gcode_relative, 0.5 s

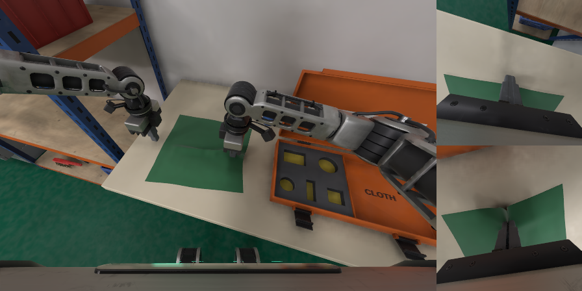R 403 -49 30, 0 0 -100, -97 24 0, 2. L 466 220 31, 0 0 -100, 97 -24 0, 0. Base. Head 0 54. Camera 113 0 465, 59 0 -81, 0 -100 0

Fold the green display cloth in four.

T1 G91 G1 X-0.3 Y0.0 Z15.8 A0.0 B0.0 C0.0 S3.1
T2 G91 G1 X-0.5 Y-0.1 Z15.8
